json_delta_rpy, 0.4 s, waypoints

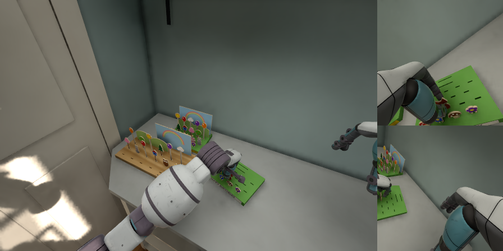R 546 -391 323, 0 0 -100, 100 0 0, 119, tips 21 -14 152, 30 130 154, 6 130 155. L 680 -106 62, 10 -6 -99, -88 47 -11, 3, tips 21 -41 153, 24 -75 155, 9 -54 90. Base. Head 7 37. Camera 187 11 685, 79 10 -61, 13 -99 0

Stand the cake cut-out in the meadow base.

{"right": {"position": {"x": 0.0, "y": -0.1, "z": -0.1}}, "left": {"position": {"x": 0.0, "y": 0.0, "z": 9.0}, "thumb": {"thumb_x": 0.0, "thumb_y": -0.3, "thumb_z": 0.0}, "index": {"index_x": -0.1, "index_y": 0.2, "index_z": 0.0}, "middle": {"middle_x": 0.0, "middle_y": 0.0, "middle_z": 3.0}}}
